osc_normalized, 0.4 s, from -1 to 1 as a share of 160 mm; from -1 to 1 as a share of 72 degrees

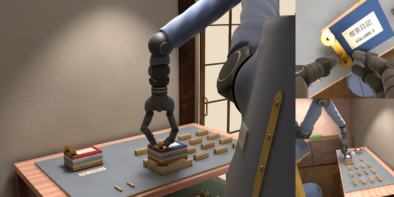R 244 -689 134, 0 0 -100, -99 15 0, 27, tips 0 -26 177, 15 24 178, -15 25 178. Base. Camera 381 585 552, -7 -98 -20, -100 8 -2

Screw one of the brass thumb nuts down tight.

[-0.001, 0.013, -0.005, 0.000, 0.004, 0.578, 0.64, 0.000, 0.000, 0.000, 0.000, 0.000, 0.000, 0.000, 0.000, 0.000, 0.000, 0.000, 0.000]
